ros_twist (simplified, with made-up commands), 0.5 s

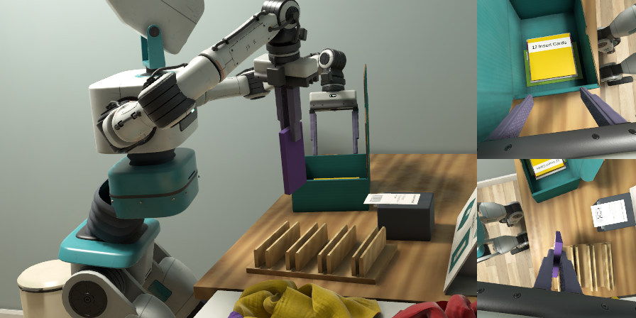R 422 -259 242, 0 19 -98, 87 -49 -9, 13. L 498 226 89, -1 -35 -94, -100 4 0, 100. Base. Camera 558 -1783 552, -16 96 -23, 99 14 -8

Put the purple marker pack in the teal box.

right_twist: {linear: {x: 0.058, y: 0.268, z: 0.002}, angular: {x: 0.42, y: 0.23, z: -0.70}}
right_gripper: {position: 0.000}
left_twist: {linear: {x: 0.000, y: 0.000, z: 0.000}, angular: {x: 0.00, y: 0.00, z: 0.00}}
left_gripper: {position: 0.100}
cmd_vel: {linear: {x: 0.000, y: 0.000}, angular: {z: 0.000}}
